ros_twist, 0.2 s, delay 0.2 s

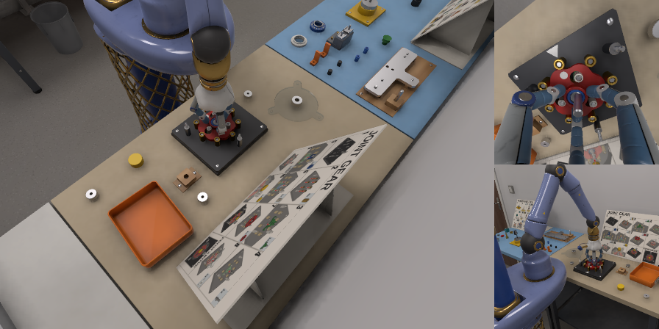R 378 -124 904, -3 0 -100, 85 53 -2, 35, tips 0 -28 146, 22 13 146, -20 12 145. Base. Camera 736 -418 1517, -30 36 -88, 73 68 3

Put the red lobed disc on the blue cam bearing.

twist: {linear: {x: 0.000, y: 0.000, z: 0.000}, angular: {x: 0.00, y: 0.00, z: 0.00}}
gripper: {position: 0.053}
thumb: {thumb_x: 0.000, thumb_y: -0.012, thumb_z: 0.000}
index: {index_x: 0.016, index_y: 0.009, index_z: 0.000}
middle: {middle_x: -0.029, middle_y: 0.012, middle_z: 0.005}
cmd_vel: {linear: {x: 0.000, y: 0.000}, angular: {z: 0.00}}
